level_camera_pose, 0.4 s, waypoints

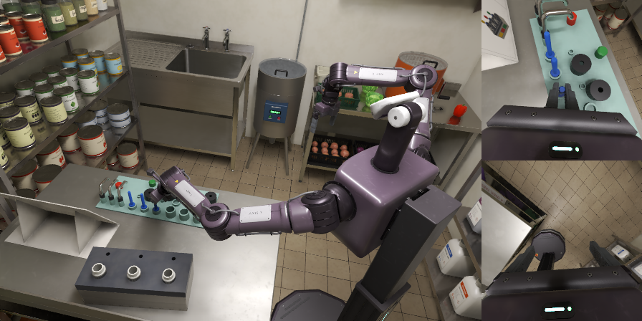R 412 754 1200, 0 100 0, 82 0 57, 110. L -318 1015 960, -49 82 30, 51 0 86, 11. Base. Camera 1109, 4 63 78, 100 -6 0
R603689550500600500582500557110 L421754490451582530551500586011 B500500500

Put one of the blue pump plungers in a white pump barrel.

L421743488451582529550500586007
